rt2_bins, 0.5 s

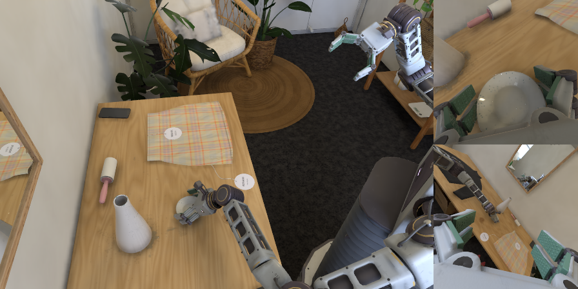R 456 -103 526, 41 81 -43, 89 -23 40, 112. L 744 370 23, 72 21 -66, 27 -96 0, 107. Camera 252 843 1070, 41 -56 -72, -80 -60 1

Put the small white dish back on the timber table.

0 128 128 128 128 128 128 0 128 128 128 128 128 128 0
